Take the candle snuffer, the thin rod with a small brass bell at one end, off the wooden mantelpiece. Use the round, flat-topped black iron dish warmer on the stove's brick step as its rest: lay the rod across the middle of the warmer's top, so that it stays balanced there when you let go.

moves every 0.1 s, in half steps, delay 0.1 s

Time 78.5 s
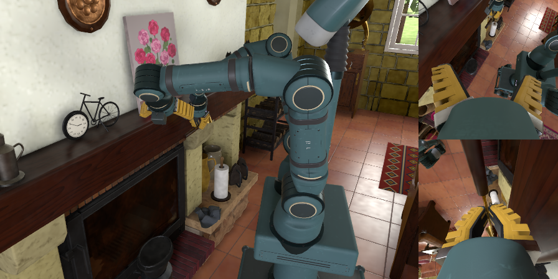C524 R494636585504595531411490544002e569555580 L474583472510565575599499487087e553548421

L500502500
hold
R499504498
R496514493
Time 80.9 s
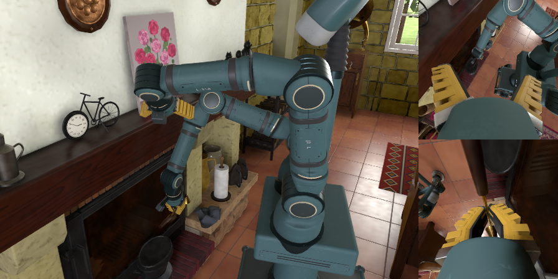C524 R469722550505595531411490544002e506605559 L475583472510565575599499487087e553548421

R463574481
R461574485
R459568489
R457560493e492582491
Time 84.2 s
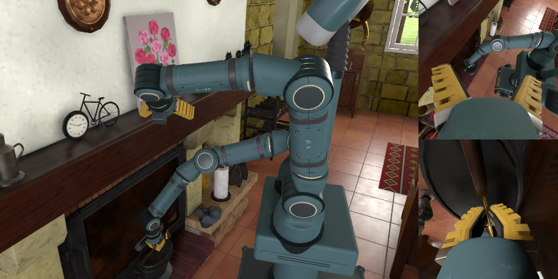C524 R447764545504595531411490544003e503658546 L474583472510565575599499487087e553548421

R500500500
hold
hold
hold
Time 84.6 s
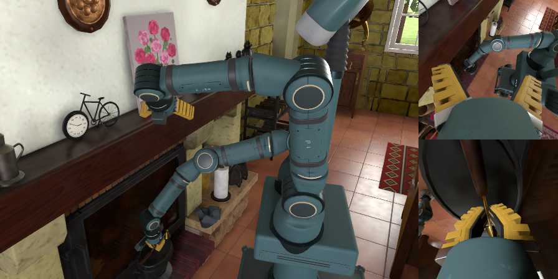C524 R447764545504595531411490544002e503658546 L474583472510565575599499487087e553548421

hold
R500500500
R500500500500500500515
hold
hold
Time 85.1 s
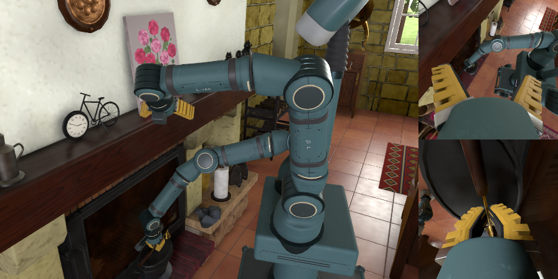C524 R447764545504595531411490544002e503658546 L474583472510565575599499487087e553548421

hold
R500498500
R502488499
R504476499500500500532
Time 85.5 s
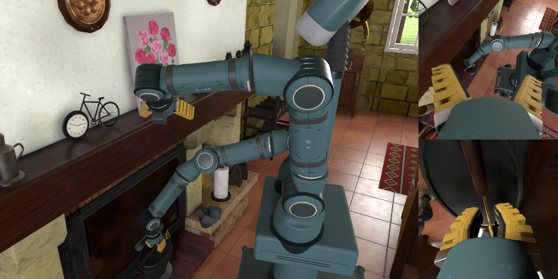C524 R447764545504595531411490544023e503658546 L474583472510565575599499487087e553548421

R507462500
R514450500
R526442500
R539436498
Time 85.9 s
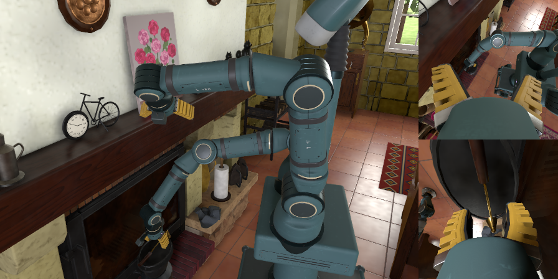C524 R449756545504595531411490544057e501647548 L474583472510565575599499487087e553548421

R551434497e499404520 Le498500501
R559440499e504412517
R563444497e508412504
R562452495e507416471
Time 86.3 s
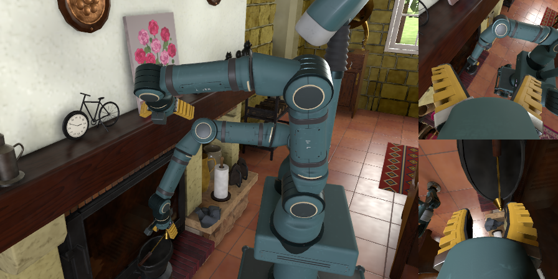C524 R459742544504595531411489544057e500627552 L474583472510565575599499487087e553548421

R553462496e507426450
R541470497e507444450
R524480501e506466470
R516490502e504482481
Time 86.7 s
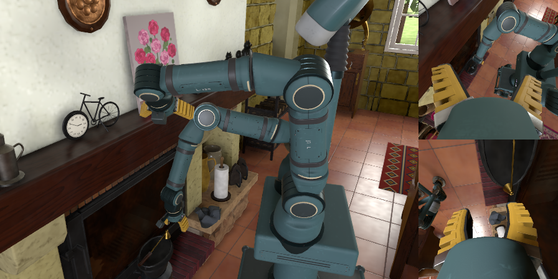C524 R471733543504595531411489544057e502611544 L474583472510565576599499487087e553548421

Re502492492
R502500499
hold
R500500500
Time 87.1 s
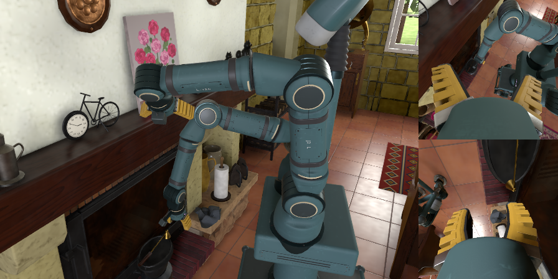C524 R473732544504595531411490544057e502608541 L474583472510565575599499487087e553548421

hold
hold
hold
hold
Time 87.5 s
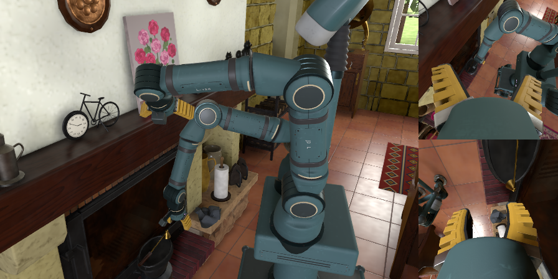C524 R473732544504595531411490544057e502608541 L474583472510565575599499487087e553548421

hold
hold
hold
hold
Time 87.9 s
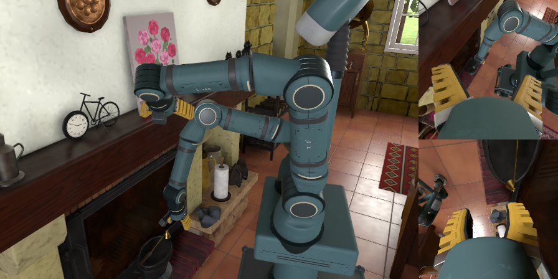C524 R473732544504595531411490544057e502608541 L474583472510565575599499487087e553548421

done
